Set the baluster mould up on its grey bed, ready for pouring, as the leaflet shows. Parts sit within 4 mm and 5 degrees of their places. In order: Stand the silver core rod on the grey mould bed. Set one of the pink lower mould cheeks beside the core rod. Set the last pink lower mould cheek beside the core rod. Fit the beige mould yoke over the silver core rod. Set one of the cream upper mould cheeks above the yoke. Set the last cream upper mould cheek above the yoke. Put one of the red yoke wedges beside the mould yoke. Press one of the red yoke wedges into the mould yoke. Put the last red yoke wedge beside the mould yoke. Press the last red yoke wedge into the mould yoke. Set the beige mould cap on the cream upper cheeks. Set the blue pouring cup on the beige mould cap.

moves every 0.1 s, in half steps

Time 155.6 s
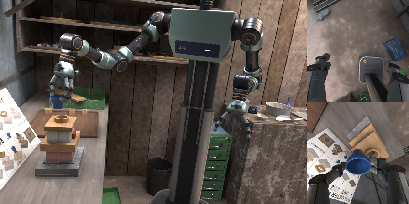C515 R409573505486596474588500453051t500466645i512534647m488534646e456542587 L600601522488595473408500539126t500575645i512426647m488426647e645552607

R549486418499478501500
R536516445499482499500
R522536471499488499500
R509532495500494500500
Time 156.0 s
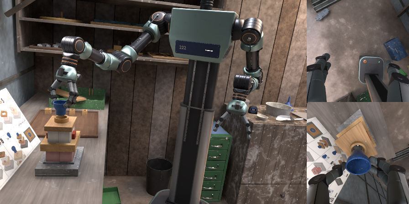C515 R416577494490596472593499463051t500466645i512534647m488534646e462541577 L600601521488595473408500539126t500575645i512426647m488426647e645552607

hold
hold
hold
hold
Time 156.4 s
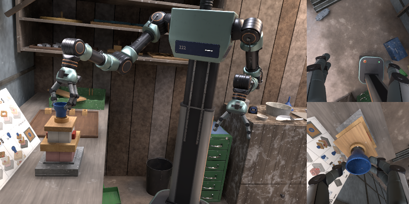C515 R416578495489595472593500463051t500466645i512534647m488534646e462541577 L600601522488595473408500539126t500575645i512426647m488426647e645552607

R501498504
R501498507
R503498509497500500500
R503498509
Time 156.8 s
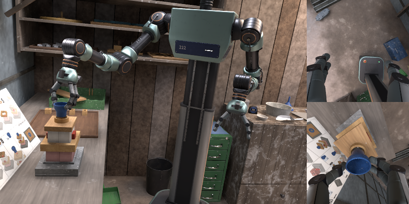C515 R416578495489595471593499463051t500466645i512534647m488534646e462542578 L600601522488595473408500539126t500575645i512426647m488426647e645552607

R503502506
R503506503
R504508502
R501508501
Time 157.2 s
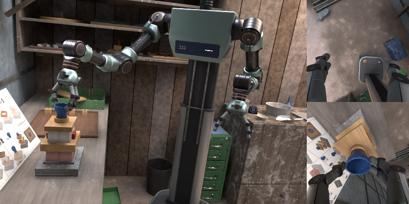C515 R416580496489595471593499463051t500466645i512534647m488534646e462543579 L600601522488595473408500539126t500575645i512426647m488426647e645552607

R501508501
R501508501
R503508503
R503508503
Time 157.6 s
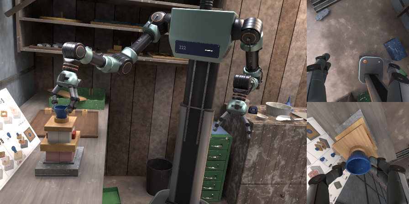C515 R416582496490595471593499463051t500466645i512534647m488534646e462543579 L600601522488595473408500539126t500575645i512426647m488426647e645552607

R501506501
R501508501
R501508501
R503508503
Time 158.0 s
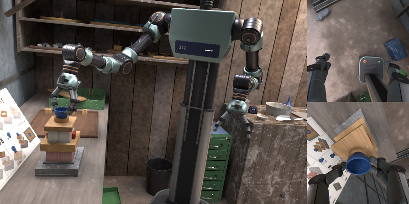C515 R416584496490595471593499463051t500466645i512534647m488534646e463544579 L600601522488595473408500539126t500575645i512426647m488426647e645552607

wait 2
Rt500507499i500494499m500495499
R501500501t500501500i500500501m500499500
R501498501t500498500i500502500m500502500
Rt500497500i500503500m500503500
R501496501t500496500i500504500m500504500
Rt500494500i500506500m500506500
